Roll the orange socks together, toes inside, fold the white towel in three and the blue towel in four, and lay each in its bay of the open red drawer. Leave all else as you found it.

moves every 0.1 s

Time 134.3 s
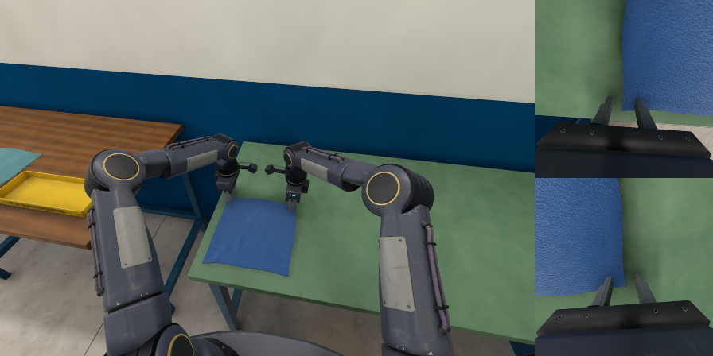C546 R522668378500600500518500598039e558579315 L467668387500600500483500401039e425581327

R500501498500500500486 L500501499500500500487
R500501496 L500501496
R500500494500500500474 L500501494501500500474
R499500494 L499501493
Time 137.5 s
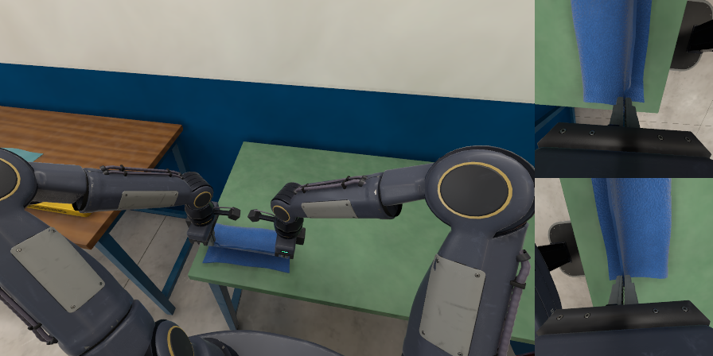C546 R513659325500600499517501598003e562549291 L458659334500600500483500401003e412552293

R498523482500500500534 L497522483500500500533
R498514489500500500500 L499513489
R500503496
hold
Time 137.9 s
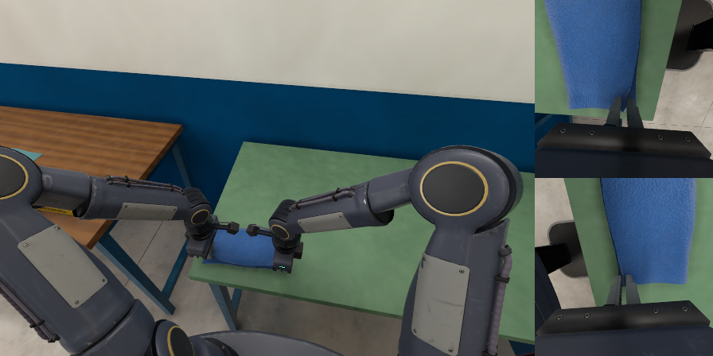C546 R512665320500600500518500598015e559550293 L457665330500600500483500401018e412553294

L500499499
hold
R500496499 L500496498
R498480495 L499480495
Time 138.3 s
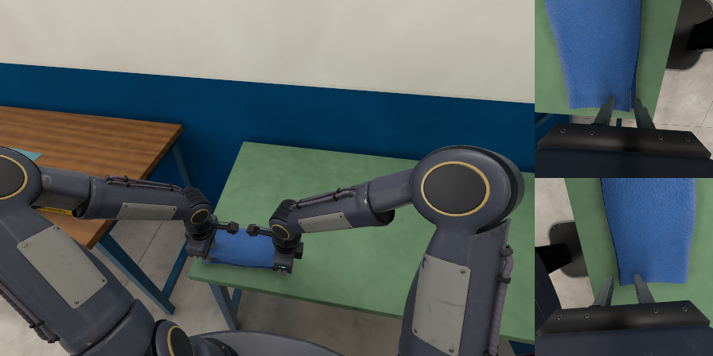C546 R512665320500600500518500598037e559550292 L457665329500600500483500401036e412553294

R496465492500502500504 L498464493
R492469495500510500500 L496463502500498500500
R489483502500519500509e496496495 L495471515500495500503
R487493508500526500500 L492479528500494500500e496503502
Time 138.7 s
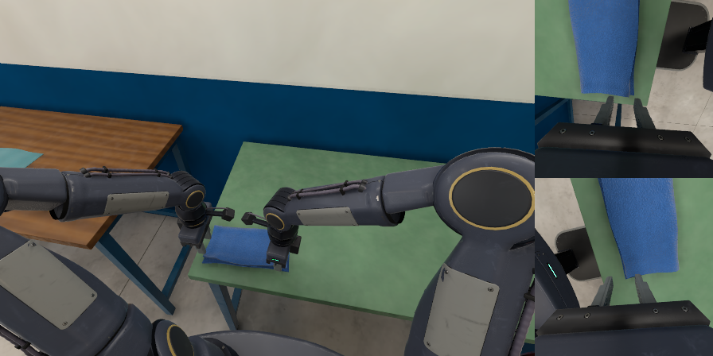C545 R509654319500600500528500596039e560546287 L455652330500600500485500401036e414546283

R486497509500529500505 L492484533500494500500
R484499510500529500500 L491486535500493500500
R484500511500530500505 L491485535500493500500
R484500511500530500500 L492485535500493500500
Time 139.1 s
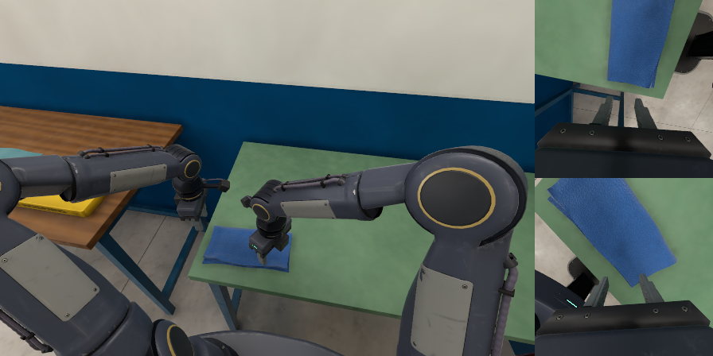C546 R502653324500600499570500571055e552546288 L451644347500600500496500400039e412550289

R484500511500530500505 L492485535501493500503
R484500512500530500500 L492485536501493501500
R484500512501530500505 L491485536500493501500
R484500512501530500500 L492485536500493500500
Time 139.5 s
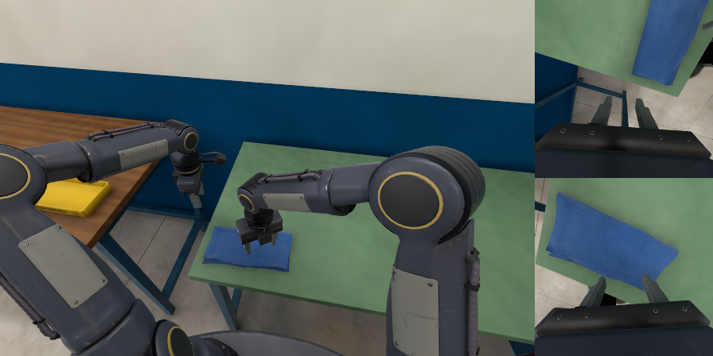C546 R494653329500600499594500533065e543548289 L447638362500600500507500400042e413555297

R484501512500530500505 L491485535501493500500
R484501512500530500500 L491485535501493501500e504516523
R485500511501528500500 L492486533500493501503
R491499506501517500500 L496491519500496500500
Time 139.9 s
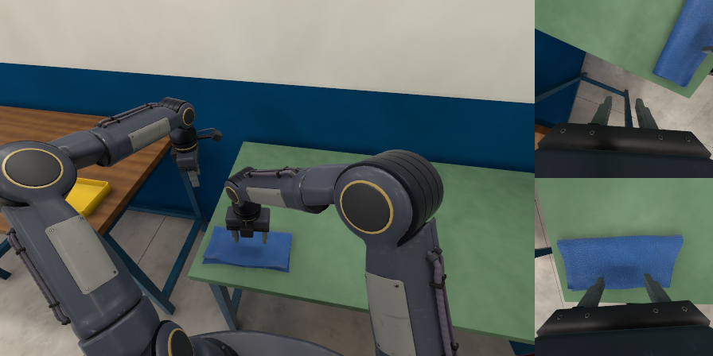C546 R487653335501600500599499490070e534551290 L443632378500600499517499402042e415561306

L499496506
R501499499500501501500
hold
L501499499
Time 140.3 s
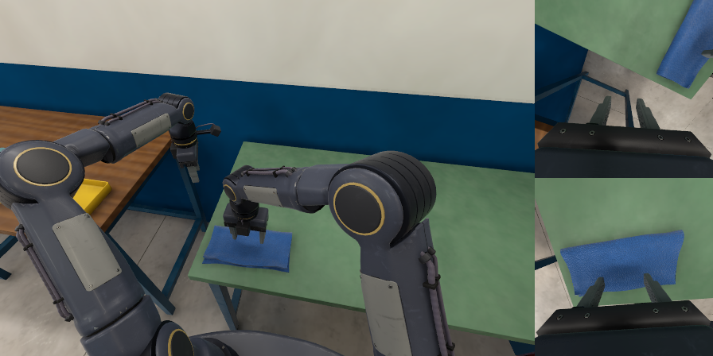C546 R486653336500600499599500483070e533551290 L443631380500600500518500402045e415562307

hold
hold
hold
R501511499500498500500
R500522500501497500500
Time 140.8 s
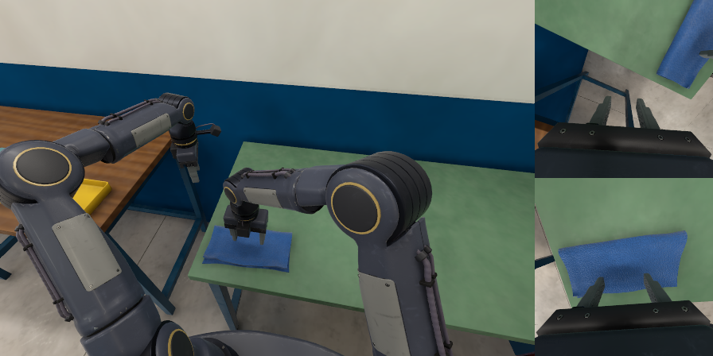C546 R486657336500600499599500485070e533552291 L443631380500600500518500402045e415561307

R500527500501497500500
R500525500501497500500
R501520499500498500500
R501512499
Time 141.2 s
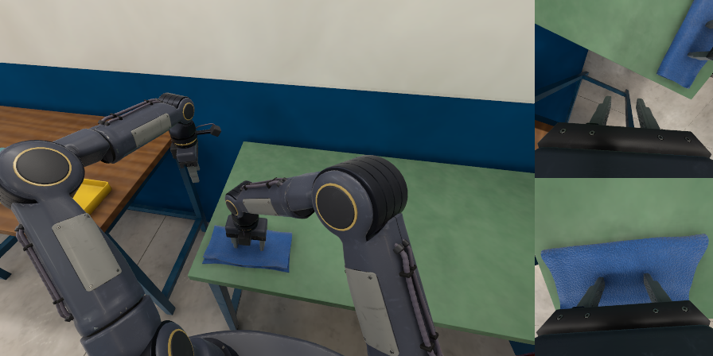C546 R486667336500600500599500489070e530557294 L443631380500600500518500402045e415561307

R501506499
R501502499500500500490
R501502500500500500490
R501502500500500500490
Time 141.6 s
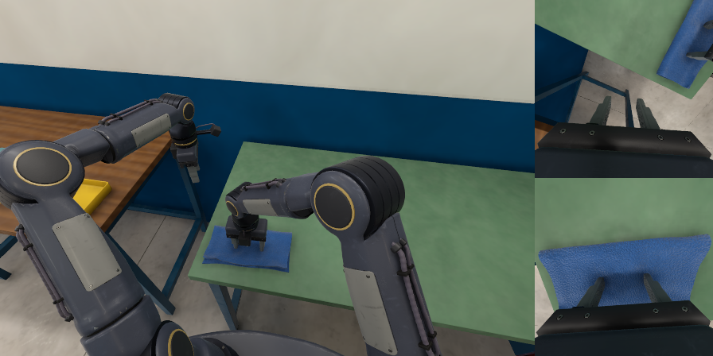C546 R486667336500600500599500489070e529557295 L443631380500600500518500402045e415562307

hold
R501502500500500500490
R502501500500500500490
R502501501501500500490
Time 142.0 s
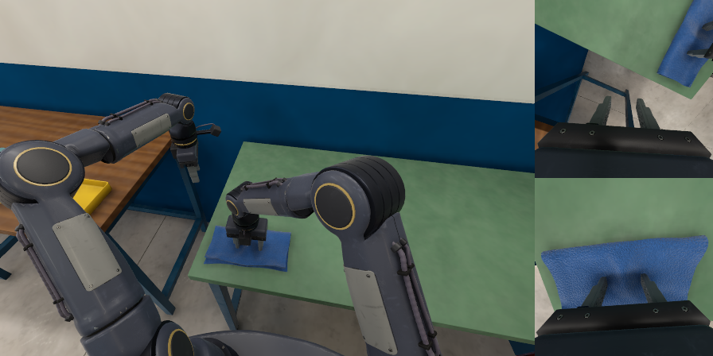C546 R486667337500600500599500489056e530557295 L443631380500600500518500402045e415562307

R501502500501500500490
R501502499500500500490
R501502499500500500490
R501502499500500500490
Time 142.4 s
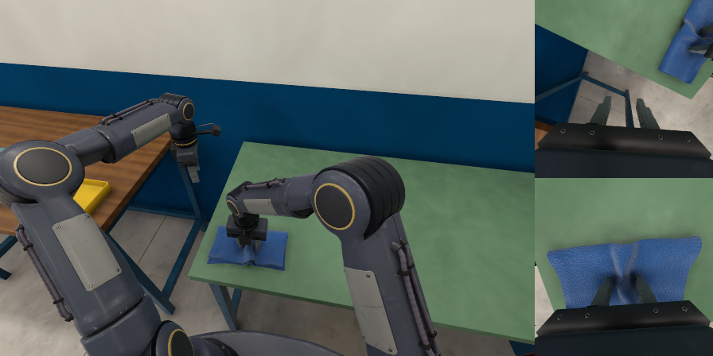C546 R486667337500600500599500489034e529557295 L443631380500600500518500402045e415562307

R501501499500500500490
R501499499500500500490
R501484498500500500490
R501467498500500500490
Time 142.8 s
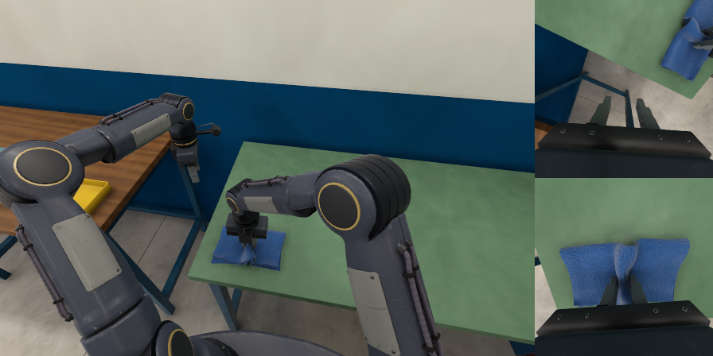C546 R486663337500600500599500489015e530556294 L443631380500600500518500402045e415562307

R500457498500500500490
R501458498500500500493
R506461498500500500493
R513465497500501500495
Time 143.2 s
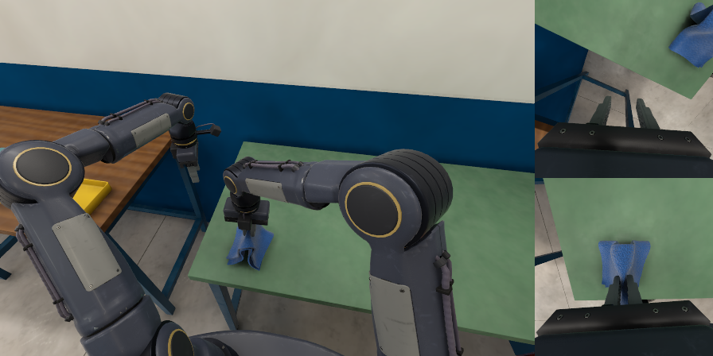C546 R488645336500600500599500489011e536549288 L443631380500600500518500402045e415561307

R525472496500506500495
R536479496500511500495
R543484496500512500500
R548487495500513499500
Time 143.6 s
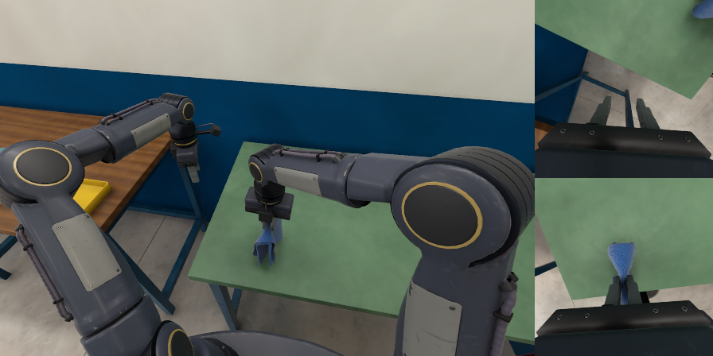C546 R504637335500600501597501475011e546542281 L443631380500600500518500402045e415561307

R549489495499513499500
R549488495499513500500
R551488495500514500500
R550488494500514500500
